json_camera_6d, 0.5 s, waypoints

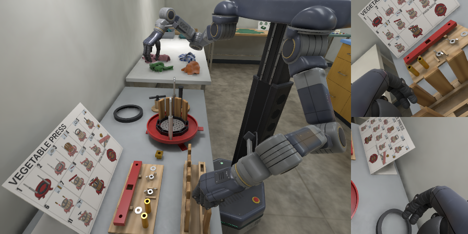R -122 -318 1029, -2 83 55, -75 36 -56, 27, tips 15 26 125, 24 68 126, 6 68 125, -10 41 66, -21 39 60. L 99 233 529, -1 83 56, 99 7 -8, 23, tips 15 -28 125, 23 -66 126, 6 -65 125, -10 -40 66, -22 -39 60. Base. Camera 666, 1 -83 -55
{"right": {"position": [-0.122, -0.318, 1.029], "rotation": [0.662, 0.422, -0.620, -0.750, 0.355, -0.558], "gripper": 0.027, "thumb": [0.015, 0.026, 0.125], "index": [0.024, 0.068, 0.126], "middle": [0.006, 0.068, 0.125], "ring": [-0.010, 0.041, 0.066], "little": [-0.021, 0.039, 0.060]}, "left": {"position": [0.099, 0.233, 0.529], "rotation": [0.107, -0.556, 0.824, 0.994, 0.069, -0.082], "gripper": 0.023, "thumb": [0.015, -0.028, 0.125], "index": [0.023, -0.066, 0.126], "middle": [0.006, -0.065, 0.125], "ring": [-0.010, -0.040, 0.066], "little": [-0.022, -0.039, 0.060]}, "base": [0.000, 0.000, 0.000]}

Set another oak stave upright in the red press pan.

{"right": {"position": [-0.122, -0.318, 1.029], "rotation": [0.662, 0.422, -0.620, -0.750, 0.355, -0.559], "gripper": 0.027, "thumb": [0.015, 0.026, 0.125], "index": [0.024, 0.068, 0.126], "middle": [0.006, 0.068, 0.125], "ring": [-0.010, 0.041, 0.065], "little": [-0.021, 0.040, 0.058]}, "left": {"position": [0.099, 0.239, 0.531], "rotation": [0.081, -0.548, 0.833, 0.997, 0.055, -0.060], "gripper": 0.023, "thumb": [0.015, -0.028, 0.125], "index": [0.023, -0.067, 0.126], "middle": [0.006, -0.065, 0.125], "ring": [-0.010, -0.040, 0.066], "little": [-0.021, -0.039, 0.060]}, "base": [0.000, 0.000, 0.000]}
